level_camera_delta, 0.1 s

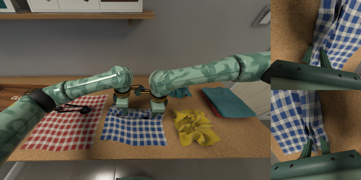R 90 414 241, -1 100 0, 1 0 100, 26. L -55 416 259, -1 100 -6, 0 -6 -100, 26. Base. Head 0 46. Camera 1264, 0 72 70, 100 0 0

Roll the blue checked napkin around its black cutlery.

R501499501500501500495 L500500500500500500500 B500500500
